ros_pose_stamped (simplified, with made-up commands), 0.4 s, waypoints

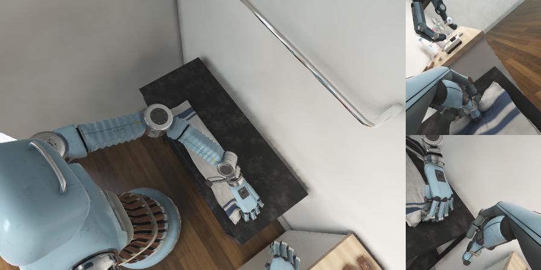R 453 -413 153, 0 0 -100, 87 48 0, 32, tips 16 65 127, 25 113 127, 7 114 127, -11 114 122, -28 116 107. L 497 -239 20, 0 0 -100, -1 100 0, 0, tips 16 -79 123, 26 -94 127, 6 -95 127, -11 -90 122, -28 -93 106. Camera 328 -191 1015, 20 29 -94, 83 -55 0
right_pose: {position: {x: 0.4531, y: -0.4131, z: 0.1531}, orientation: {x: 0.508, y: 0.862, z: 0.000, w: 0.002}}
right_gripper: {position: 0.0323}
right_thumb: {thumb_x: 0.0160, thumb_y: 0.0648, thumb_z: 0.1269}
right_index: {index_x: 0.0246, index_y: 0.1133, index_z: 0.1272}
right_middle: {middle_x: 0.0067, middle_y: 0.1138, middle_z: 0.1272}
right_ring: {ring_x: -0.0111, ring_y: 0.1141, ring_z: 0.1223}
right_little: {little_x: -0.0275, little_y: 0.1161, little_z: 0.1066}
left_pose: {position: {x: 0.4972, y: -0.2390, z: 0.0204}, orientation: {x: 0.006, y: -1.000, z: 0.001, w: 0.001}}
left_gripper: {position: 0.0000}
left_thumb: {thumb_x: 0.0164, thumb_y: -0.0787, thumb_z: 0.1233}
left_index: {index_x: 0.0256, index_y: -0.0941, index_z: 0.1275}
left_middle: {middle_x: 0.0063, middle_y: -0.0952, middle_z: 0.1271}
left_ring: {ring_x: -0.0112, ring_y: -0.0902, ring_z: 0.1224}
left_little: {little_x: -0.0279, little_y: -0.0933, little_z: 0.1062}

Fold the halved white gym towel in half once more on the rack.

right_pose: {position: {x: 0.4531, y: -0.4132, z: 0.1528}, orientation: {x: 0.508, y: 0.862, z: -0.001, w: 0.002}}
right_gripper: {position: 0.0317}
right_thumb: {thumb_x: 0.0157, thumb_y: 0.0644, thumb_z: 0.1261}
right_index: {index_x: 0.0246, index_y: 0.1131, index_z: 0.1271}
right_middle: {middle_x: 0.0067, middle_y: 0.1137, middle_z: 0.1272}
right_ring: {ring_x: -0.0111, ring_y: 0.1142, ring_z: 0.1222}
right_little: {little_x: -0.0275, little_y: 0.1163, little_z: 0.1065}
left_pose: {position: {x: 0.4977, y: -0.2374, z: 0.0220}, orientation: {x: 0.005, y: -1.000, z: 0.001, w: 0.001}}
left_thumb: {thumb_x: 0.0184, thumb_y: -0.0907, thumb_z: 0.1182}
left_index: {index_x: 0.0218, index_y: -0.0813, index_z: 0.1224}
left_middle: {middle_x: 0.0059, middle_y: -0.0874, middle_z: 0.1248}
left_ring: {ring_x: -0.0112, ring_y: -0.0904, ring_z: 0.1224}
left_little: {little_x: -0.0278, little_y: -0.0939, little_z: 0.1061}
